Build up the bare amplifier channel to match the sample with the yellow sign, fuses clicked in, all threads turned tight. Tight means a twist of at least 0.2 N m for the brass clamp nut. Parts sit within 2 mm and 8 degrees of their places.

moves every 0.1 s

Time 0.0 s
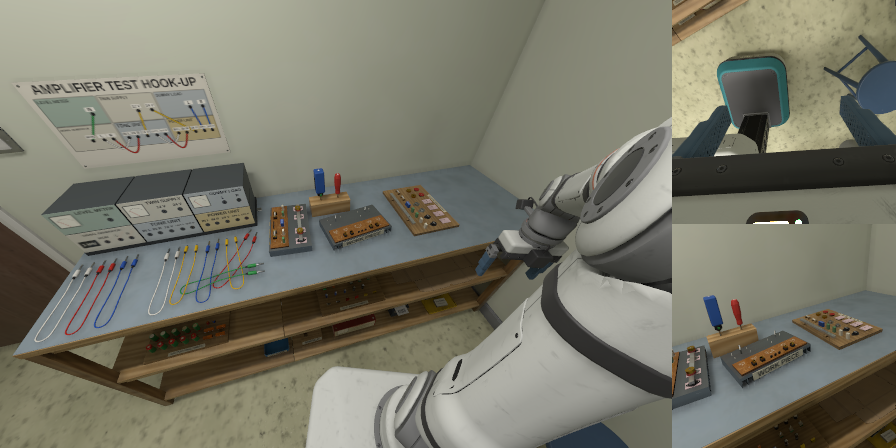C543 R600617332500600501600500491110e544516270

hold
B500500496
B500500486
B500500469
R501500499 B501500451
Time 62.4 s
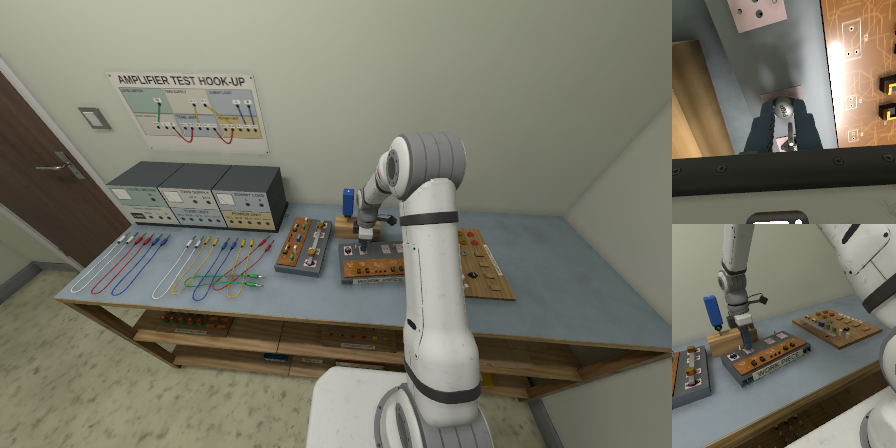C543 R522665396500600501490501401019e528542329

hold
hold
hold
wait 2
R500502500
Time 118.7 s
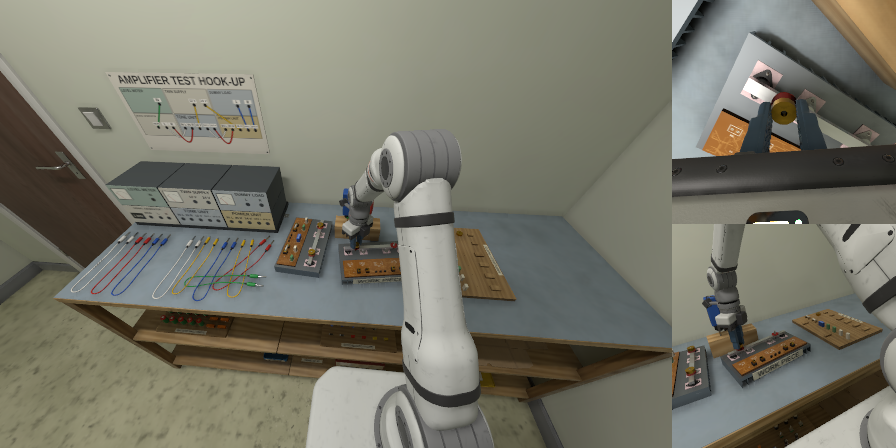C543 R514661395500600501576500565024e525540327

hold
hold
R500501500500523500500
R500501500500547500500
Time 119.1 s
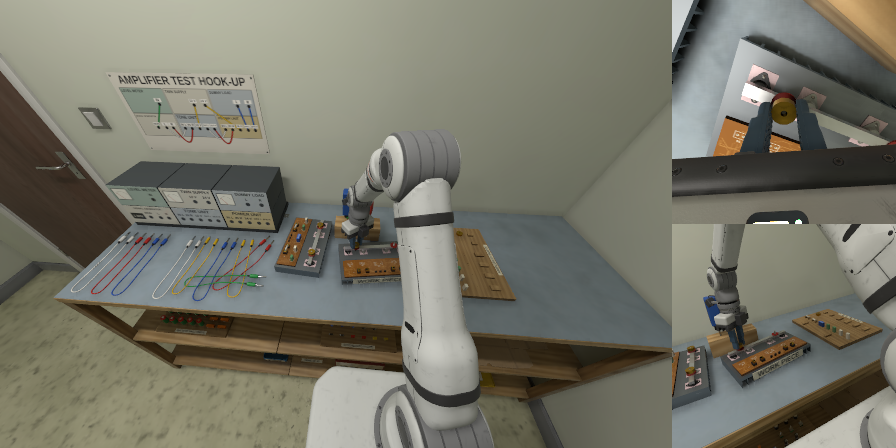C543 R514661395500600501589500545024e525541327

R500501500500555500500
R500501500500556500500
R500501500500556500500
R500501500500556501500
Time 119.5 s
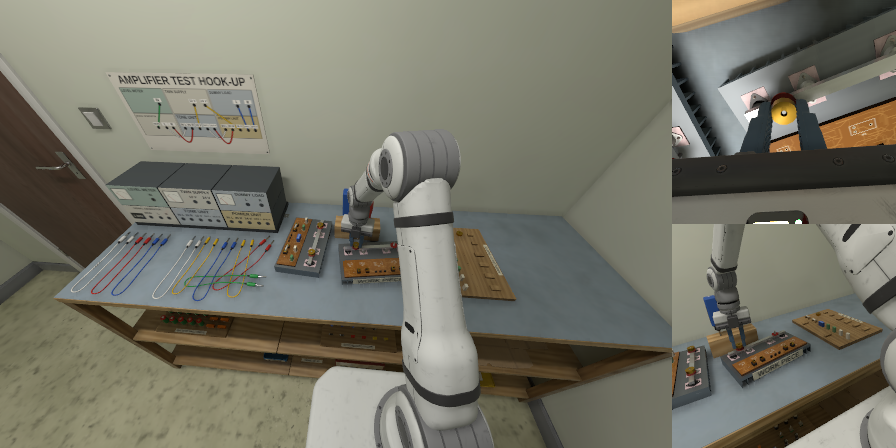C543 R514661395500600501594500465024e525541327

R500501500500556501500
R500501500500553500500
R500501500500533500500
R500501500500512500500
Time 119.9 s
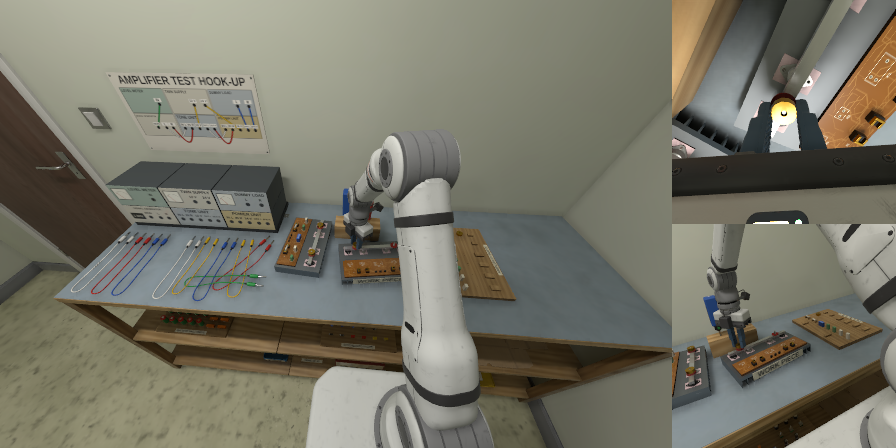C543 R514661395500600501558501419024e525541327

hold
hold
R500501500500500500510
hold
hold
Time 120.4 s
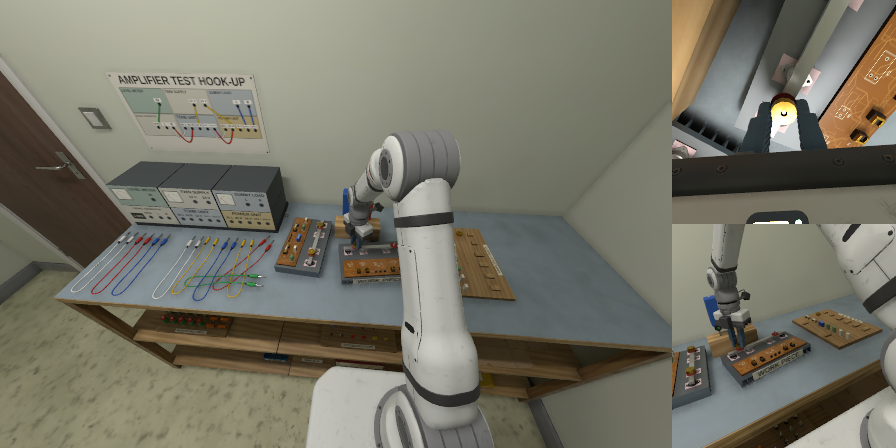C543 R514662395500600501557501418028e525541327

hold
R500499500500497500500
R500499500500480500500
R500500500500462500500
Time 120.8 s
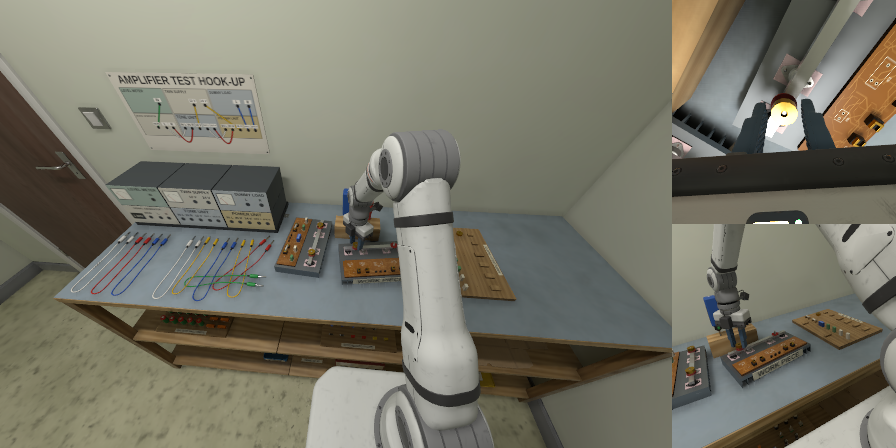C543 R514662395500600501566501425034e525541327

R500500500500453500500
R500499500500451500500
R500499500500451500500
R500499500500452500500
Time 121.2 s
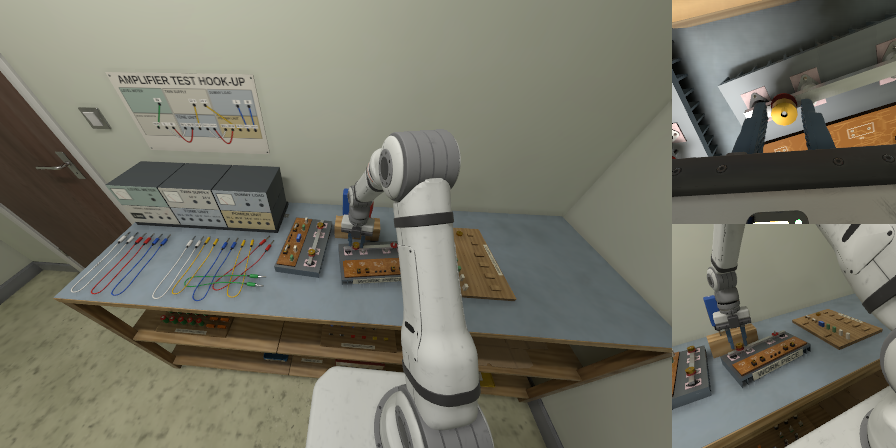C543 R514662395500600501598500479034e525541327

R500500500500452500500
R500500500500452500500
R500499499500452500500
R500499499500455500500
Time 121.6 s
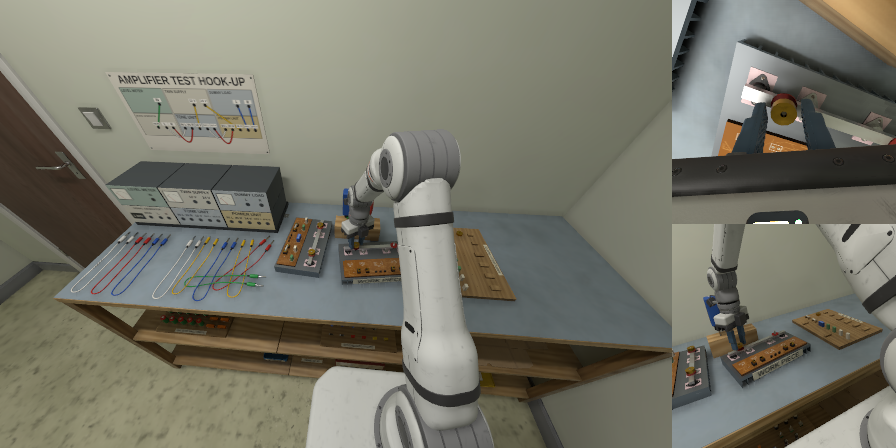C543 R514661395499600501582500557034e525541327

R500499500500472500500
R500500500500490500500
hold
hold
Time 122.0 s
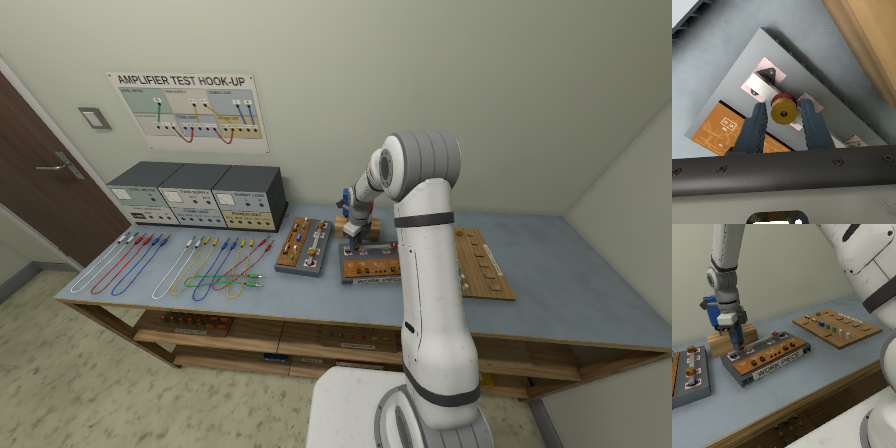C543 R514661395499600501565500576034e525541327

R500500500500500500480
hold
hold
hold
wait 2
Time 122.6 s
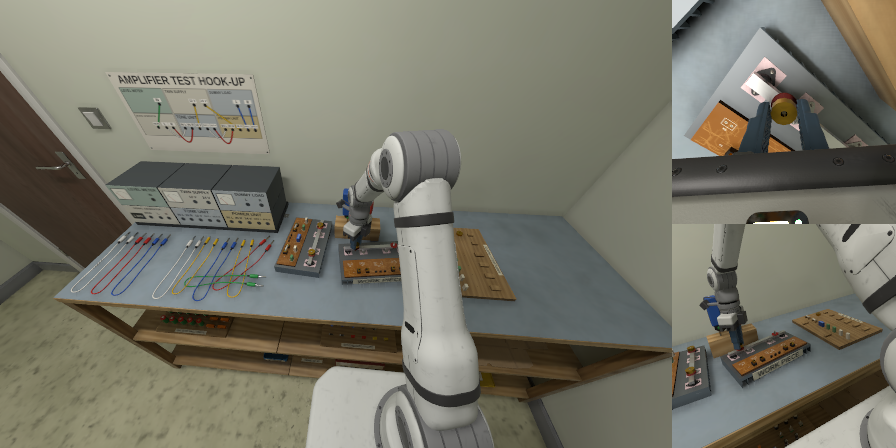C543 R514661395499600501565500576025e525541327

hold
hold
R500499500500504500500
R500499500500521500500
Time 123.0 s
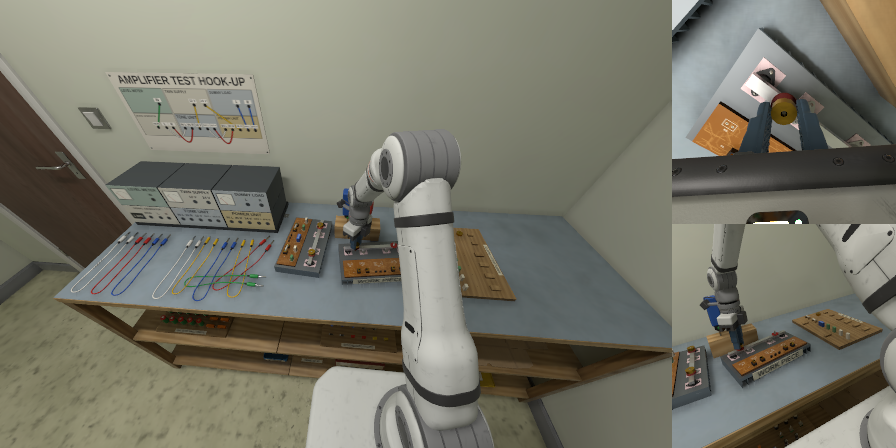C543 R514661395499600501567500575025e525541327

R500500500500538500500
R500500500500546500500
R500499500500549500500
R500500500500549500500
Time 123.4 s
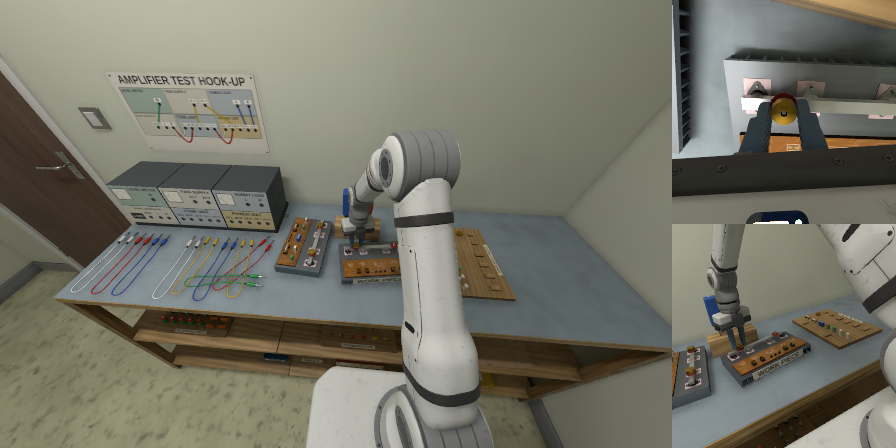C543 R514661395500600501600500510025e525541327

R500500500500548500500
R500499500500548500500
R500499500500549500500
R500499500500549500500
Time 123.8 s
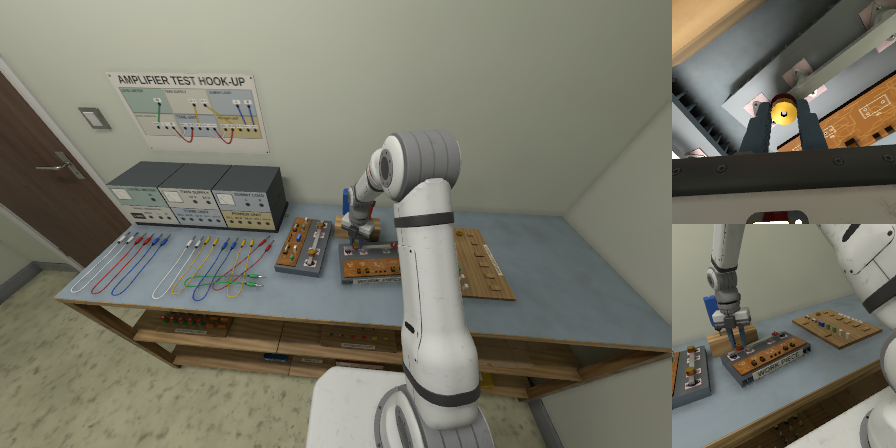C543 R514661395500600501581501441025e525541327

R500500500500545500500
R500499500500528500500
R500499500500510500500
hold
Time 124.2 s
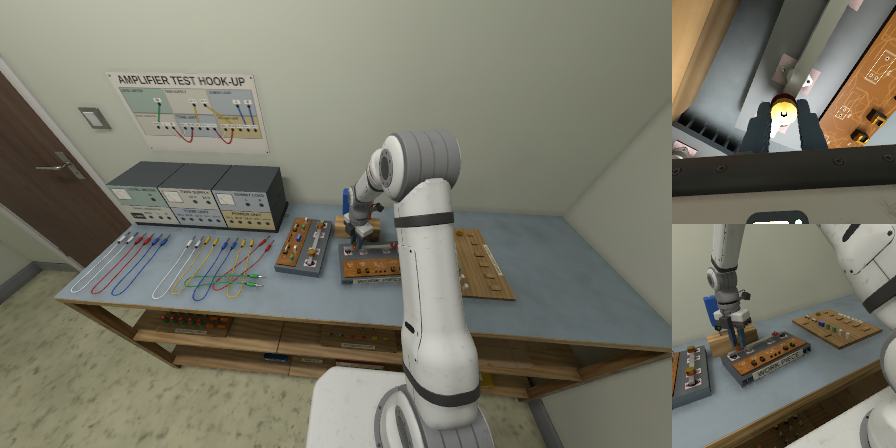C543 R514662395500600501556501417025e525541327

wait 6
R500498500500500500510
R500498500500500500508
hold
hold
hold
hold
hold
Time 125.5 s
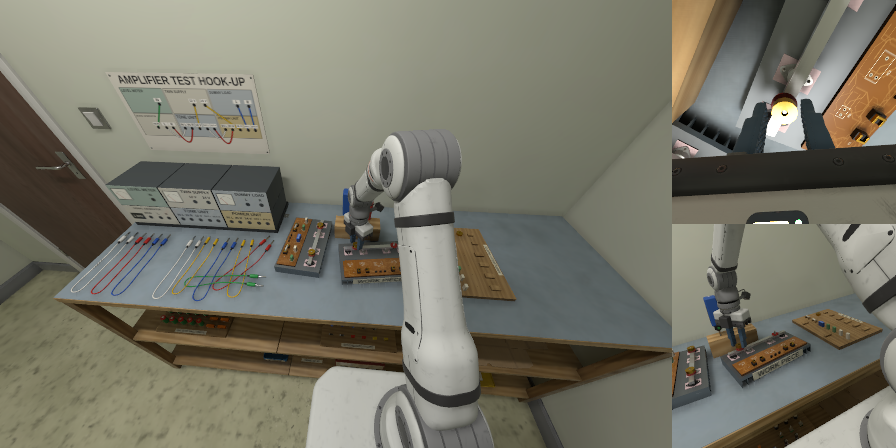C543 R514661395500600501556501417033e525540327

hold
R500501500500489500500
R500500500500470500500
R500500500500456500500
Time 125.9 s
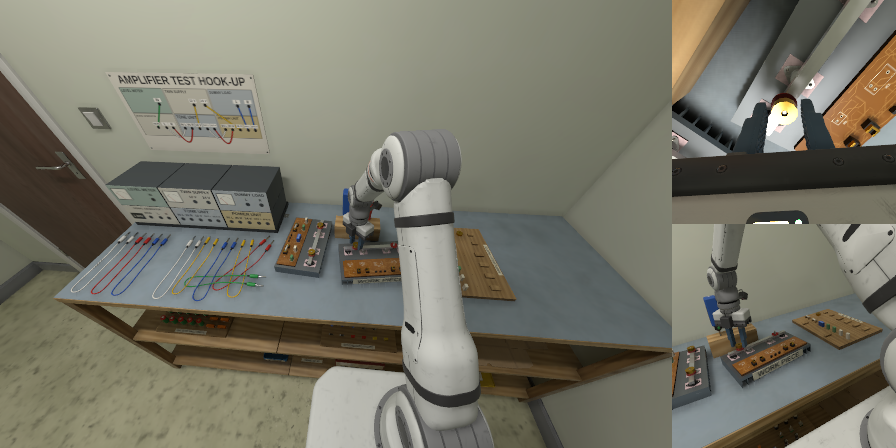C543 R514661395500600501566501425033e525540327

R500500499500452500500
R500500499500452500500
R500500500500452500500
R500500500500451500500
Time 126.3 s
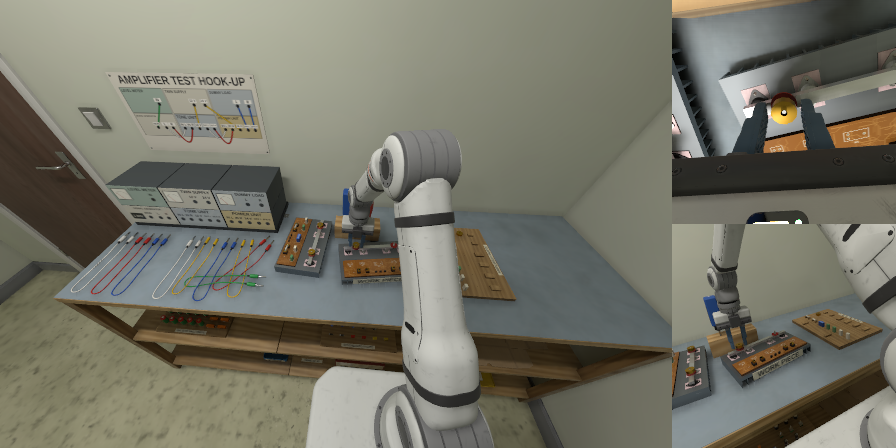C543 R514661395499600501600501496033e525540327

R500500500500451500500
R500499500500452499500
R500500500500452499500
R500500500500462500500
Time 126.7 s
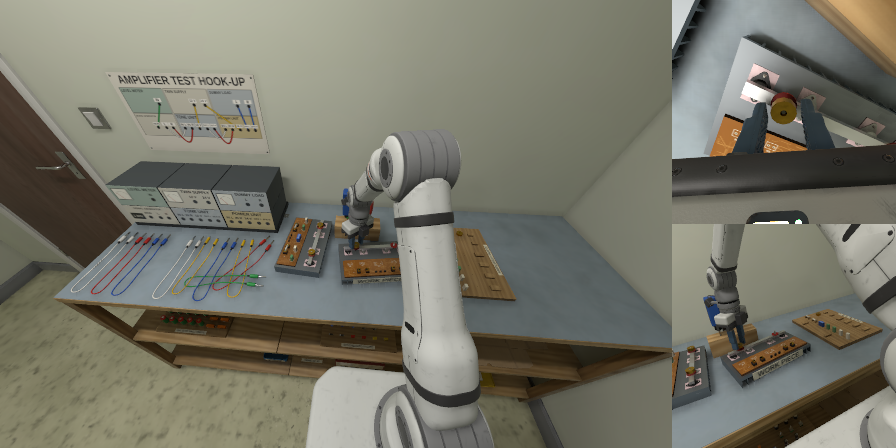C543 R514661395500600501582500557033e525541327

R500500500500482500500
hold
hold
hold
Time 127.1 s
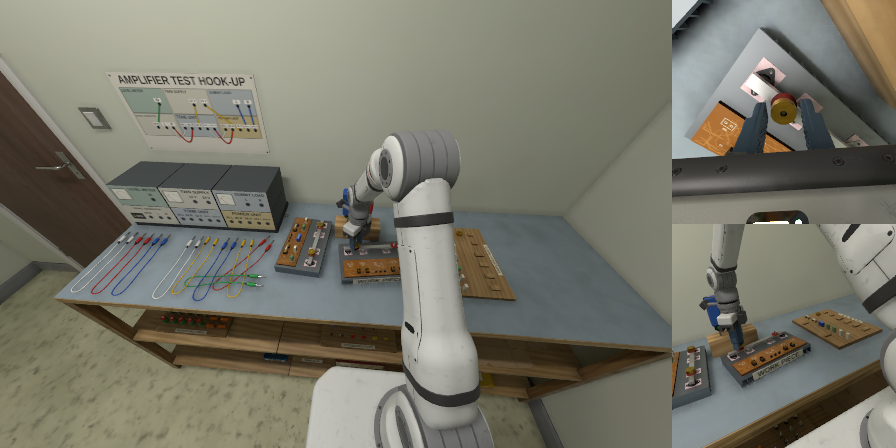C543 R514661395500600501566499576033e525541327

hold
R500499500500500500480
hold
hold
hold
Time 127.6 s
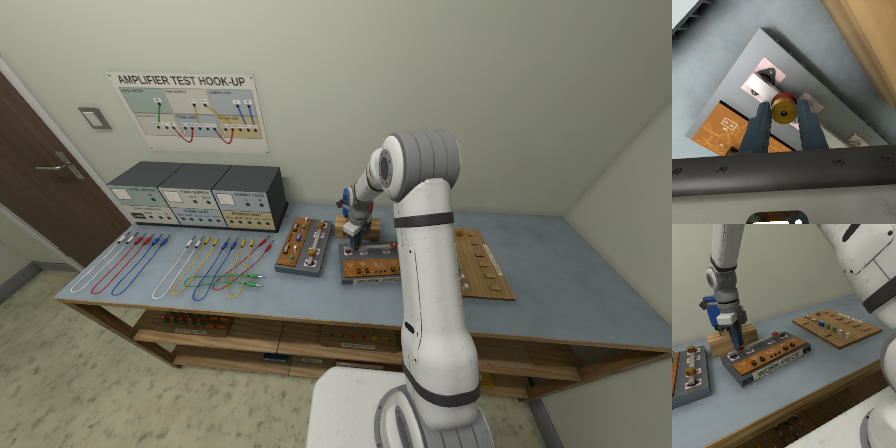C543 R514661395500600501565500576026e525541327

hold
hold
R500500500500503500500
R500500500500520500500
